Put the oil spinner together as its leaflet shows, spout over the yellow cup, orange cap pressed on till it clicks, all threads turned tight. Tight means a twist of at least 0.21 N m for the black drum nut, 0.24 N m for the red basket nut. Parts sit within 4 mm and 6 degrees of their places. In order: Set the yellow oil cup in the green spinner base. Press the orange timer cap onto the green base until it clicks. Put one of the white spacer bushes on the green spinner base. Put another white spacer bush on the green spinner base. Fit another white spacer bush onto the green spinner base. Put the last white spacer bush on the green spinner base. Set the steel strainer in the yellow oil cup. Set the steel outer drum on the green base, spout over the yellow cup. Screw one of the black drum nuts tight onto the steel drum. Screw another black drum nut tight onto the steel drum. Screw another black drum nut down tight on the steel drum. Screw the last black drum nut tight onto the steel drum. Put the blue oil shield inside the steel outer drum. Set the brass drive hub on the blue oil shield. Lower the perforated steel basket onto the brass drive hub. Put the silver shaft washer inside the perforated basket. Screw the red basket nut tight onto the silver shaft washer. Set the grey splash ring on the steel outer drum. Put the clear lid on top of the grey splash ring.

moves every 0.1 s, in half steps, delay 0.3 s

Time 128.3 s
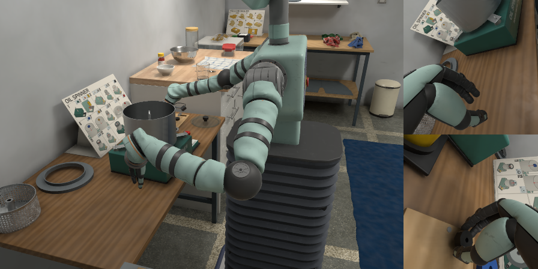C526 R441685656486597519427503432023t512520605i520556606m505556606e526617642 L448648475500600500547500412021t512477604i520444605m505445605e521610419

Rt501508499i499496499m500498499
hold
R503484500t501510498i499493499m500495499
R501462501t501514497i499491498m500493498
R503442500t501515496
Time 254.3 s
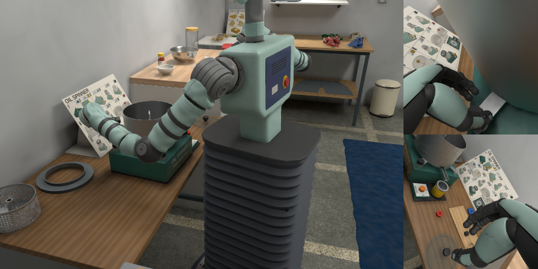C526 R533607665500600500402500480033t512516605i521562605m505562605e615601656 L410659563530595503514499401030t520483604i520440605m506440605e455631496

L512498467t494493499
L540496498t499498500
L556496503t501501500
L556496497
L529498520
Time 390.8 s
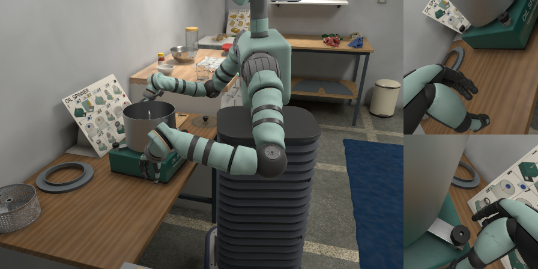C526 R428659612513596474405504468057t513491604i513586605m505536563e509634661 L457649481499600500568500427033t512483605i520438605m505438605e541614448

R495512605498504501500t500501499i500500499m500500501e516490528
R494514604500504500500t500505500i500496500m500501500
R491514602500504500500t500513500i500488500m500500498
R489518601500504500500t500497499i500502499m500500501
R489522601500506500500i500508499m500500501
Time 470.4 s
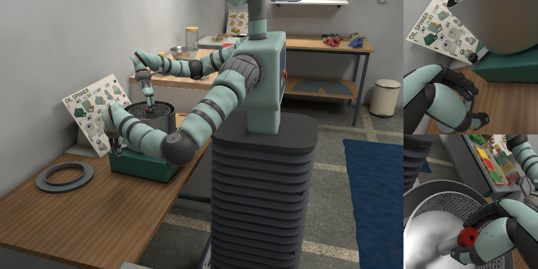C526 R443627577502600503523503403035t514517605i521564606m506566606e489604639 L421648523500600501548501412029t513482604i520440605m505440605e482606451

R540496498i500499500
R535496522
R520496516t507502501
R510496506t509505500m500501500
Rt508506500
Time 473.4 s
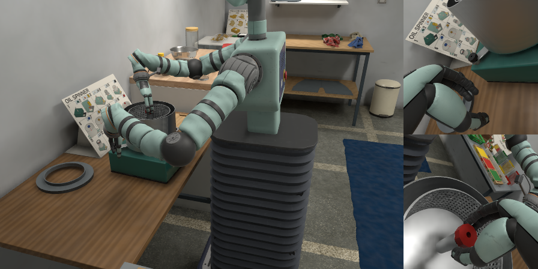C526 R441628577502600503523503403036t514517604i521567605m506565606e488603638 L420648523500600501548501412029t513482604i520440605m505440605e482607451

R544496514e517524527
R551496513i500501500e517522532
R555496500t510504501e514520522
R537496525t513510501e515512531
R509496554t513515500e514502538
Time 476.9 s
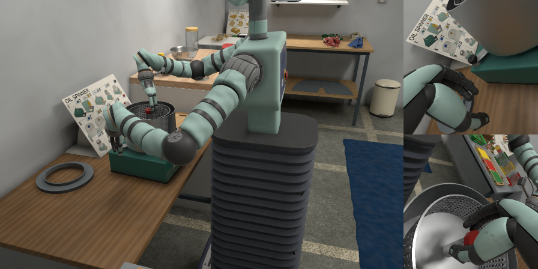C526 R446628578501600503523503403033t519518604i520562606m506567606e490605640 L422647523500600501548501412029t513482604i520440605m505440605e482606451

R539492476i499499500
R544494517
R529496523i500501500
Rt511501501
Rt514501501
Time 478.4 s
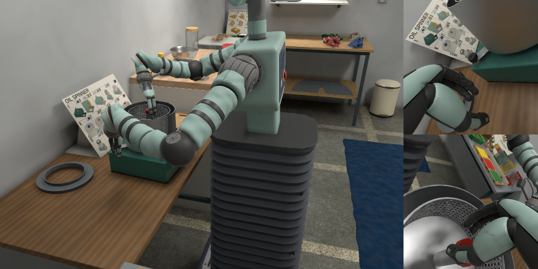C526 R445628573502600504523503403036t522516604i520565605m506565605e489605639 L420648523500600501548501412029t513482604i520440605m505440605e482606451

R504496500
R503498501500502500500
hold
hold
hold
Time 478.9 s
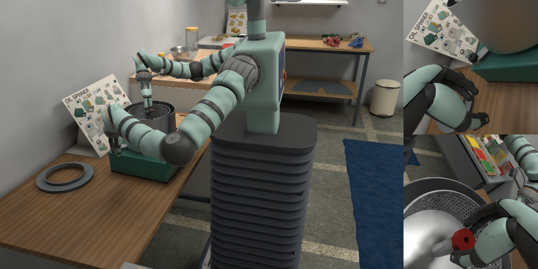C526 R444628574500600503511503401039t513513605i520565605m506565605e491606640 L420648523500600501548501412029t513482604i520440605m505440605e482606451

hold
R505496502
R506496503
hold
hold
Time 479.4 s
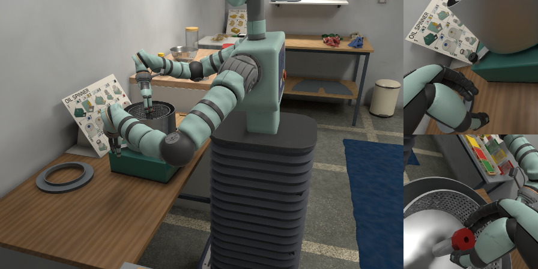C526 R444628574500600503511503401039t513514605i520565605m506565605e491606640 L420648523500600501548501412029t513482604i520440605m505440605e482606451

hold
R501498502t500505500i500495500m500495500
R499496503
Rt500505500i500495500m500495500
Rt500500499i500495500m500495500
Ri500495500m500495500
Ri500495500m500495500
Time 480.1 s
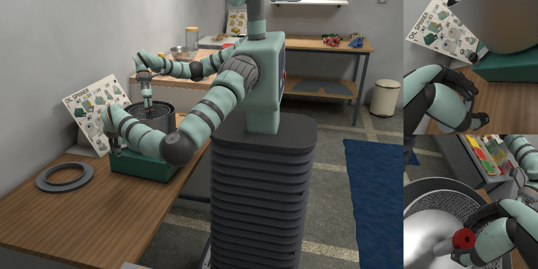C526 R444628575500600503511503401033t513516605i520561605m506562605e491606640 L420648523500600501548501412029t513482604i520440605m505440605e482606451

Rt500506499i500499499m500498499
R504498503501502502500t501516497i499496498m499495497
R502498504501510502500t502524494i499492497m499491496
R503496501500518500500t502524493i498490497m499490496
R503496501500526500500i498489497m500489496
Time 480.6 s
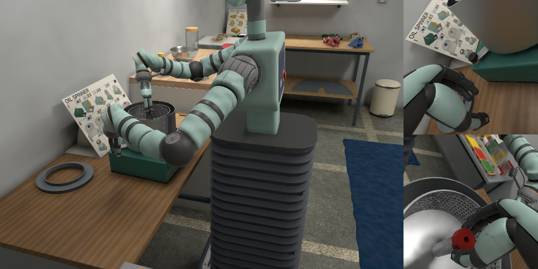C526 R444628575500600503511503401029t513516604i520557605m506557606e491606640 L420648523500600501548501412029t513482604i520440605m505440605e482606451

R501496502500530500500
R500496500500532500500
R501496502500534500500t505523493
R499496503498536501500e511512508
R498496501498536501500t509523493m499487495
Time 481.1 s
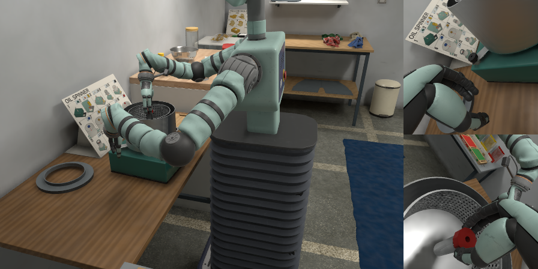C526 R444628575501600504492504400025t511519604i520556605m506557605e492608643 L420648523500600501548501412029t513482604i520440605m505440605e482606451

R497496504500536500500
R497496504500538500500t512523493i498492498
R497496504501538502500
R497496504501536502500
R497496504500536500500
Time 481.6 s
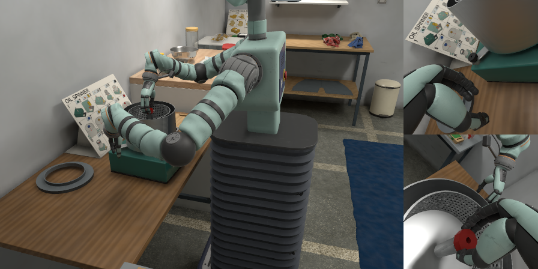C526 R444628575502600503461503408024t507519604i520555604m507558605e495610646 L420648523500600501548501412029t513482604i520440605m505440605e482606451

R497496506500538500500t513523493e501506497
R497496506500538500500
R497496506500538500500t514523492m498486494
R497498506501536502500
R497498506501534502500t514524492m497485494
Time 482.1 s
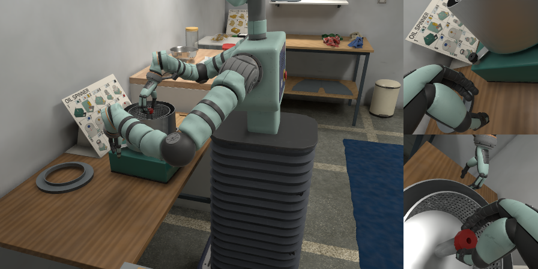C526 R444628574503600502433504425024t508520604i521554605m507558605e496612647 L420648523500600501548501412029t513482604i520440605m505440605e482607451

R498496508500530500500
R496496509502522499500t515524492
R496498509503514501500
Rt496520494i498490497m499484495
Rt493514495
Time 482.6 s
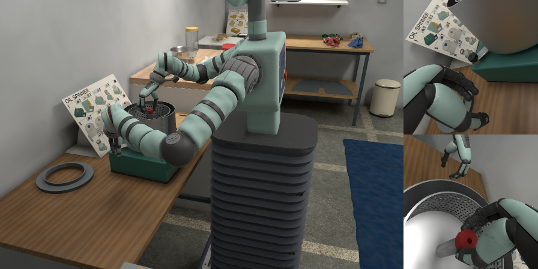C526 R444628574504600500415503447024t509520604i521554605m506559605e496612646 L420648523500600501548501412029t513482604i520440605m505440605e482607451

R498496517t492509497
R504498507500500500500t493511497i499493498m499485495
Rt493511496
R500498509i499493498
Rt494511495i499493497m500483494
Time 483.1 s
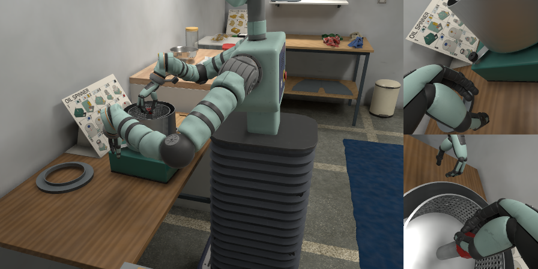C526 R444628573504600501412504452006t523534601i519549604m505557605e495611646 L420648522500600501548501412029t513482604i520440605m505440605e482607451

Rt496511496
Rt495506498i500498499m500488496
Rt493493502i500508501m500499498
Rt491481503i501516502m500508499
Rt491479503i501517502m500509499
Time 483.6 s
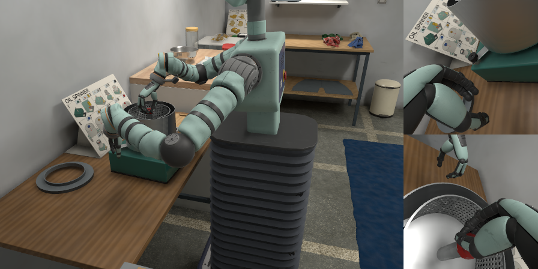C526 R444628573503600501413503451003t522535601i519546603m506556606e495611645 L420648523500600501548501412029t513482604i520440605m505440605e482607451

Rt489478502i500512501m499508500
Rt490485500m500504500
Rt497497500m500501500
Rt501502500
Rt502504500
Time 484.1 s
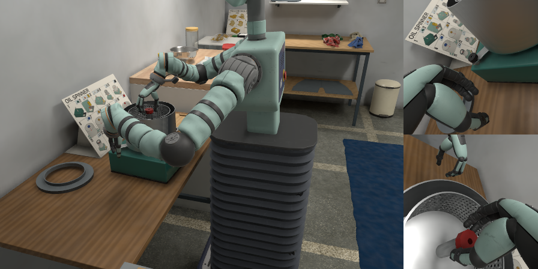C526 R444628574504600501412504452040t513513605i520564606m505565605e495611645 L420648523500600501548500412029t513482604i520440605m505440605e482607451

hold
hold
R500496509500494500500t501501500
R498496513501484502500
R500496509501476502500
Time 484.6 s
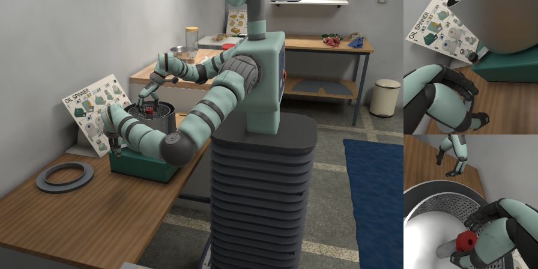C526 R444628574504600501413504452040t512513604i520566606m506566605e495611645 L420648523500600501548501412029t513482604i520440605m505440605e482606451

R502496504500470500500
R503498501499466498500
R503498501500466500500
R503496501500466500500
R503496501500466500500
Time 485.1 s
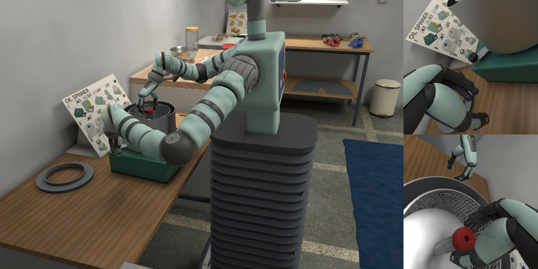C526 R443628575503600502424504435040t513513605i520566606m506566605e496611647 L420648523500600501548501412029t513482604i520440605m505440605e482607451

R503496501498466501500
R504496503500466500500
R504498503500466500500
R503498501500466500500e495500487
R504498500500466500500
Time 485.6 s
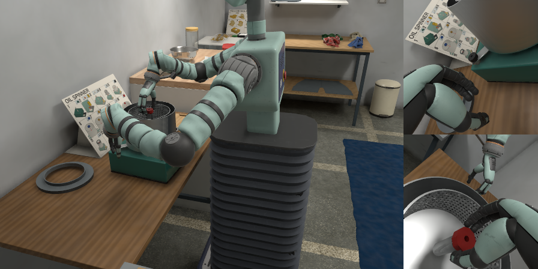C526 R443628575502600503447503415040t513513605i520566606m506566605e495610648 L420648523500600501548501412029t513482604i520440605m505440605e482607451

R504496500500468500500
R503496501500468500500
R503498501500466500500
R504498503500466500500
R504496503500470500500t500503500i500497500m500497500
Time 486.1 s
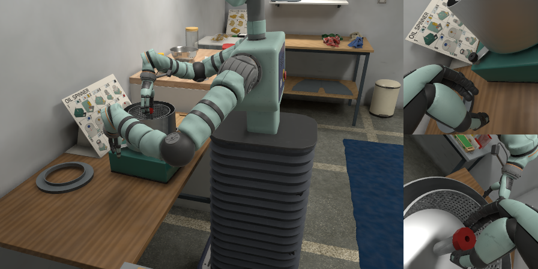C526 R444628575501600504480504402040t513513605i520566606m506566605e494609645 L420648523500600501548501412029t513482604i520440605m505440605e482606451

R503496501500476500500t500505500i500495500m500495500
R503498501500484500500i500495500m500495500
R503498501500492500500t500504500i500494500m500495500
Rt500504500i500494500m500495500
Rt500499500i500496500m500495500
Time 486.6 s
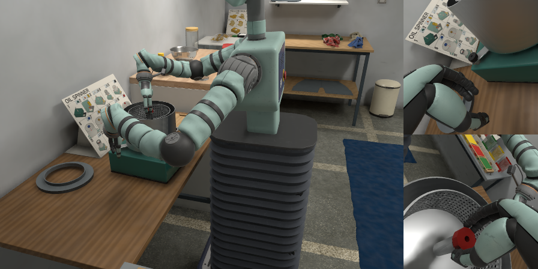C526 R444628575500600504508504400033t513516605i520562606m506562605e491606642 L420648523500600501548501412029t513482604i520440605m505440605e482606451

Rt500504499i500497499m500498499
Rt501512497i499494498m500496498
Rt502520495i499491497m499493497
R502496504500508500500t502521494i499490497m499491497
R502496504500518500500i499489497
R501496502500526500500m500490496
R501496502500532500500
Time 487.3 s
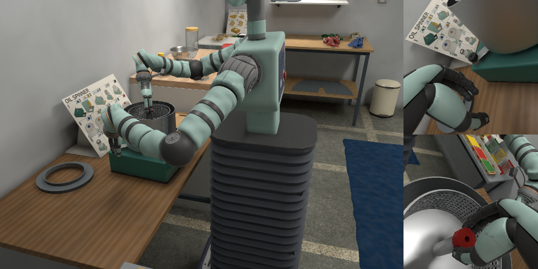C526 R444628575500600504510504401026t513519604i520558605m505558605e490605642 L420648523500600501548501412029t513482604i520440605m505440605e482606451

R501496502500536500500e510514510
R501496502500536500500
R501496502500534500500t507520494
R504496503501534502500
R504496503501536502500
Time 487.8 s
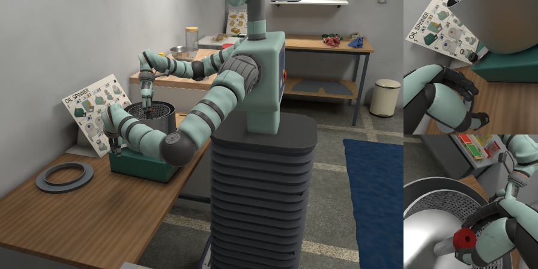C526 R444628575501600504485504401025t509520604i521557605m506559605e493608645 L420648523500600501548501412029t513482604i520440605m505440605e482607451

R503496501498536501500t511519495
R503496501498534501500
R504496503500534500500t514519494i497490497m499491497
R503496501500536500500e504504498
R503496501500536500500t517519494i497489497
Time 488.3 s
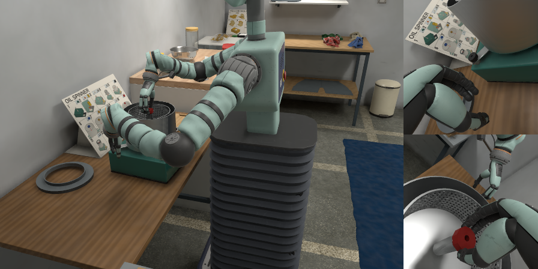C526 R443628575502600503454503411023t506521603i521556605m506557604e495609648 L420648523500600501548501412029t513482604i520440605m505440605e482607451

R505496502500536500500
R505496502503536501500
R505496502502536499500t519519495i496487496
R510494497500534500500
R511494494501526502500t517516495i497486495m500496499
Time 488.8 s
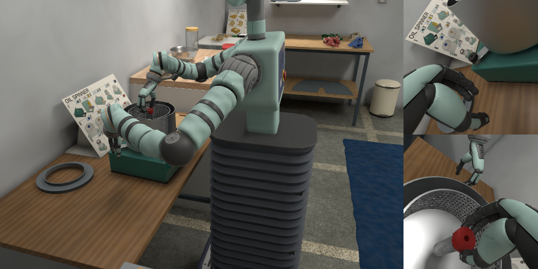C526 R443628575503600502428503430022t503522603i522557605m505557604e496610648 L420648523500600501548501412029t513482604i520440605m505440605e482606451

R511494491500518500500
R511494491500510500500t509514496i498489497
hold
R511494494
hold
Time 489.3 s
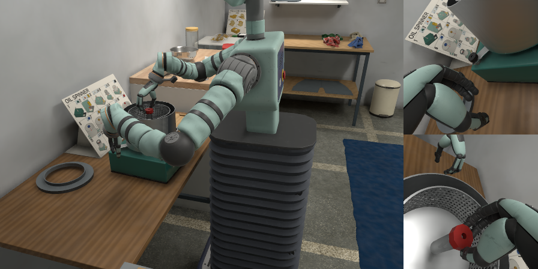C526 R442628576503600502413503450018t504525602i521557605m505553603e495609648 L420648523500600501548500412029t513482604i520440605m505440605e482606451

R504496500
hold
hold
hold
R503496501500500500500
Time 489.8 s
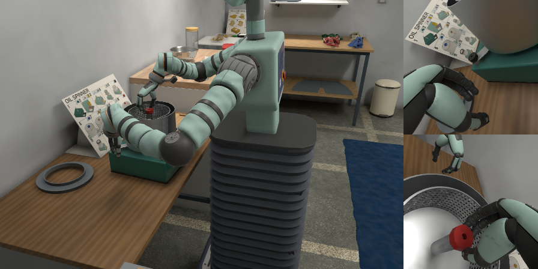C526 R442628576503600501412503453017t503526602i521557605m505553604e495609648 L420648523500600501548500412029t513482604i520440605m505440605e482606451

hold
Rt511516496i498487497m500493498
hold
R503496501500500500500
hold
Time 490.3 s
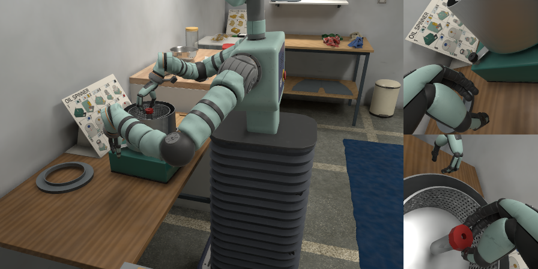C526 R442628576503600501412503453017t503526602i521557605m505553604e495609648 L420648523500600501548501412029t513482604i520440605m505440605e482606451

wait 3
Rt510515496i497489497m500495498
Rt510505500i498496499m500502500
Rt508493501i499505499m500510501
Rt508488502i500508500m500513502
Rt509488502i499508500m500511501
Rt509490501i498506500m500505500
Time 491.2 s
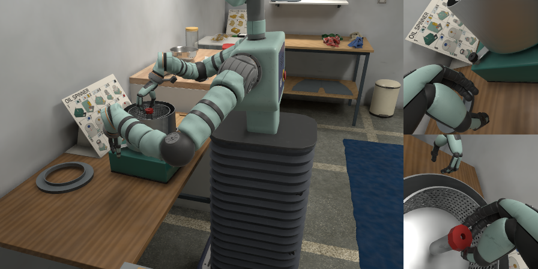C526 R442628576503600501412503453016t503525603i522556606m506552604e495609648 L420648523500600501548501412029t513482604i520440605m505440605e482606451

Rt503497500i499502500
hold
R502498504t499502500
hold
Rt499501500
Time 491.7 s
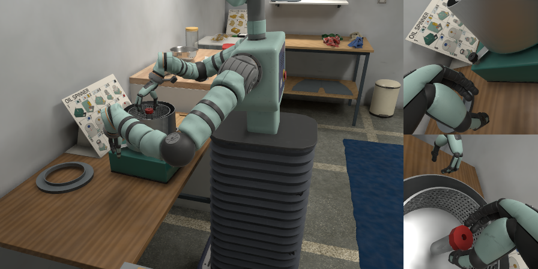C526 R442628576503600501412503453041t514512605i520566605m506565605e495609648 L420648523500600501548501412029t513482604i520440605m505440605e482606451

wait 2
R507496496500492500500
R510496492502482499500
R509496495500474500500
R506496499500468500500
R504496503500466500500
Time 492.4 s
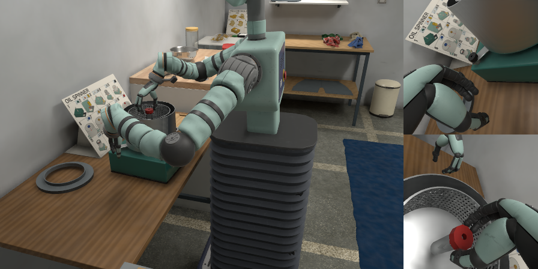C526 R442628576503600501412503452039t513513604i520565606m506565605e495609648 L420648523500600501548501412029t513482604i520440605m505440605e482606451

R501496502499466498500
R503498501499466498500
R503498501500466500500
R503496501498466501500
R504496500498466501500
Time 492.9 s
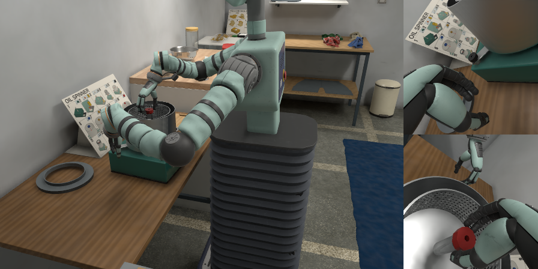C526 R443628575503600503431504427039t513513604i520565606m506565605e495608649 L420648523500600501548501412029t513482604i520440605m505440605e482606451

R503496501500466500500
R503496501500466500500e493498488
R503498501500468500500
R504498503500468500500
R504496503500466500500
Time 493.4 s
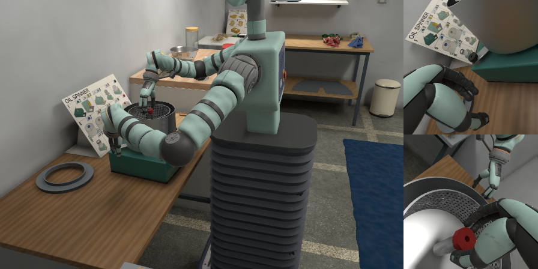C526 R443628575502600503459504409039t513513604i520565606m506565605e494607648 L420648523500600501548501412029t513482604i520440605m505440605e482606451

R503496501500466500500
R503496501500468500500
R503498501500470500500t500503500i500497500m500498500
R504498503500476500500t500505500i500494500m500495500
R504496503500482500500
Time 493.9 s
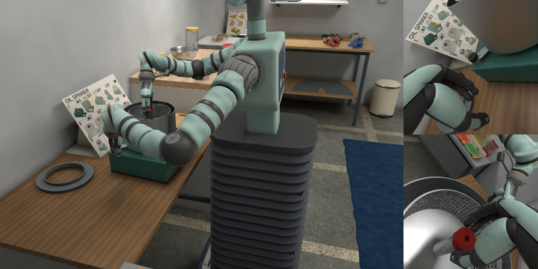C526 R444628575501600503491503401039t513513604i520565606m506565605e492606645 L420648523500600501548501412029t513482604i520440605m505440605e482606451

Rt500504500i500494500m500495500
Rt500504500i500494500m500495500
Rt500499500i500499500m500495500
Rt500504499i499497499m500499499
Rt501511497i499494498m500497498
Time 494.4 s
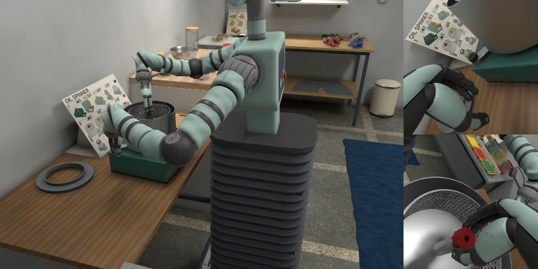C526 R444628575500600503510503401030t513517604i520560606m506561605e490604643 L420648523500600501548501412029t513482604i520440605m505440605e482606451

Rt501518495i499491497m499494497
R501498502500508500500t501518496m499493498
R503496501500518500500t501517496i498491498m499492498
R503496501501526502500m500492498
R500498500501532502500t503516496e509514509
R498498501500534500500t505517496m500491497
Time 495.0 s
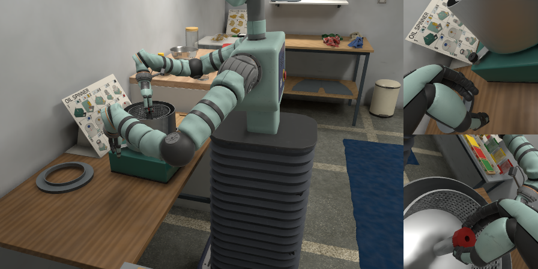C526 R444628575501600503508503400026t513520604i521557605m505559605e490604643 L420648523500600501548501412029t513482604i520440605m505440605e482606451

R499498503500536500500
R501496502500536500500
R503496501498534501500
R504498500498534501500t508517496i498491498m499494498
R505498502500536500500
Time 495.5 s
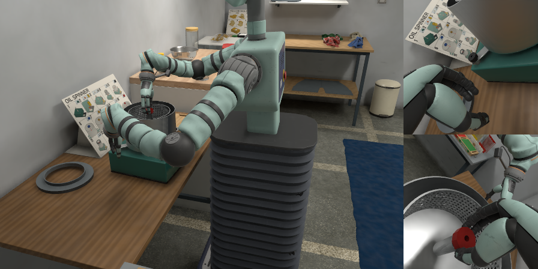C526 R443628575501600504479504402025t510520604i520557605m506558605e493606646 L420648523500600501548501412029t513482604i520440605m505440605e482607451

R503496501500536500500t511517496
R503496501500534500500e504506500
R503496501500534500500t514517496m500493498
R503496501501536502500t516516496i498490497
R505498502501536502500
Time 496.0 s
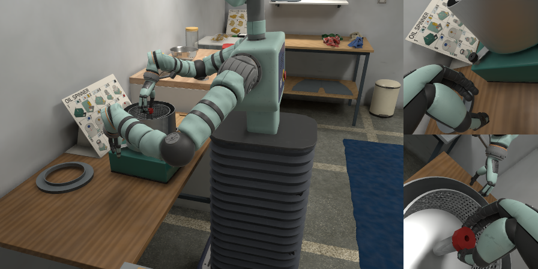C526 R443628575502600503448504414024t506521604i520557605m505557605e494607649 L420648523500600501548501412029t513482604i520440605m505440605e482606451

R507498501500536500500
R508496498500534500500
R509496495500532500500i498488497m500497499
R511496494500526500500
R510496492500518500500
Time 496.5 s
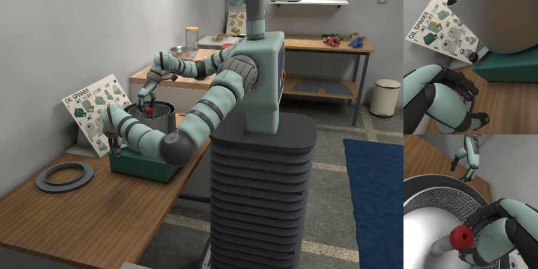C526 R442628576503600502424503436020t505523603i520558605m505554604e495608650 L420648523500600501548500412029t513482604i520440605m505440605e482606451

R510496492500510500500t509512497i498491497
hold
hold
hold
R504496500500500500500
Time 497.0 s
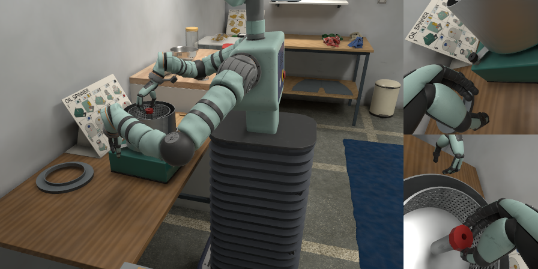C526 R442628576503600501412503452018t503525602i521557605m505554604e494607649 L420648523500600501548500412029t513482604i520440605m505440605e482606451

hold
hold
hold
R503496501
hold
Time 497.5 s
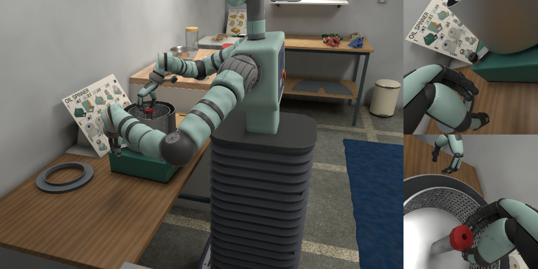C526 R442628576503600501412503453018t502526602i521557605m505554604e495607649 L420648523500600501548501412029t513482604i520440605m505440605e482606451

Rt511514497i498488497m500494498
hold
R503496501
hold
hold
hold
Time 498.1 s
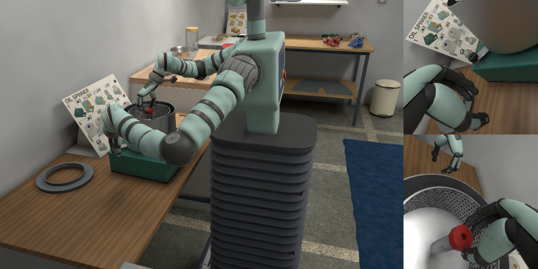C526 R442628576503600501412503453017t503525602i521557605m505553604e495607649 L420648523500600501548501412029t513482604i520440605m505440605e482606451

hold
Rt510512497i498490498m500496499
Rt510504500i498497499m500502500
Rt508493502i499505500m500509501
Rt508489502i500508500m500512501
Rt509488501i499508499
Rt508491501i499505500
Rt503497500i499501500
Rt500501500
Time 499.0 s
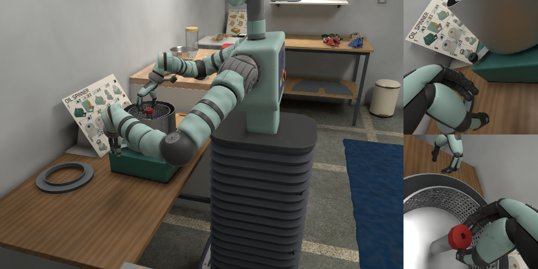C526 R442628577503600501412503453029t507519604i520561605m505560605e494607649 L420648523500600501548501412029t513482604i520440605m505440605e482606451

Rt499502500
Rt499501500
hold
hold
R507496496500492500500
R511496494500484500500
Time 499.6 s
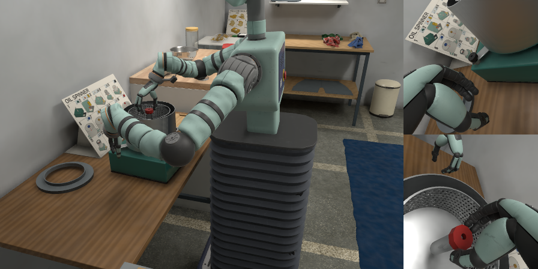C526 R442628576503600501412503453039t513513605i520565605m505565605e494607649 L420648523500600501548501412029t513482604i520440605m505440605e482606451

R507496496500476500500
R504496500500470500500
R503498501500466500500
R503498501500466500500
R503496501500468500500
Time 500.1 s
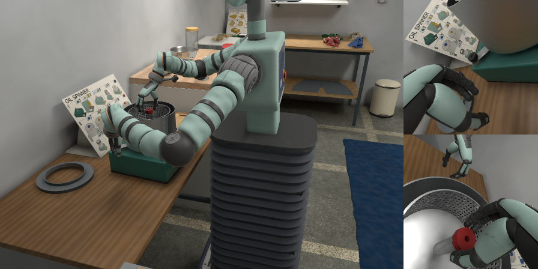C526 R443628575503600502418503443039t513513605i520565605m505565605e495607649 L420648523500600501548501412029t513482604i520440605m505440605e482606451

R503496501500468500500
R503496501500468500500
R504498503500470500500
R504498503500478500500
R503496501500484500500
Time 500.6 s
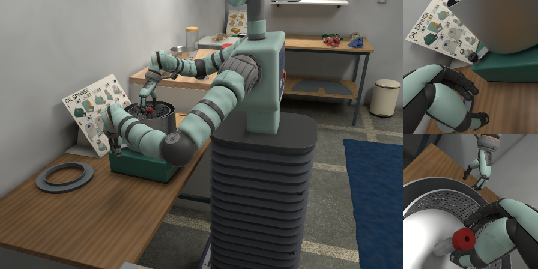C526 R443628575502600503440504420039t513513605i520565605m505565605e495607650 L420648523500600501548501412029t513482604i520440605m505440605e482606451

hold
hold
hold
Rt500505500i500495500m500496500
R503498501
